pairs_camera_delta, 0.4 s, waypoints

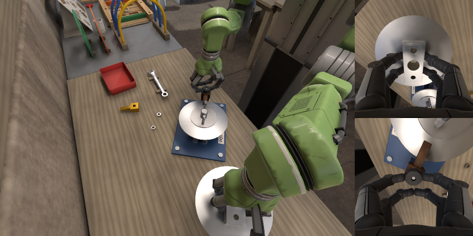R 111 -121 720, 0 60 80, -96 22 -16, 27, tips 18 -22 131, 18 21 131, -18 6 131, -18 -7 131. L 132 192 407, 0 59 81, -99 -13 10, 35, tips 18 24 146, 18 -26 146, -18 -26 146, -18 25 146. Base. Camera 1416, 0 -60 -80

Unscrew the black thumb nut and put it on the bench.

R: position x=-8 y=+4 z=-3 rotation rx=+0.0 ry=-19.1 rz=-25.9 grip=-19 thumb thumb_x=+1 thumb_y=+12 thumb_z=-4 index index_x=+0 index_y=-15 index_z=-7 middle middle_x=+0 middle_y=-13 middle_z=-9 ring ring_x=+0 ring_y=+13 ring_z=-9 | L: position x=+0 y=-2 z=-2 grip=-15 thumb thumb_x=+0 thumb_y=-38 thumb_z=-21 index index_x=+0 index_y=+52 index_z=-34 middle middle_x=+0 middle_y=+52 middle_z=-34 ring ring_x=+0 ring_y=-51 ring_z=-33 | base forward=+0 left=+0 turn_left=+0.0
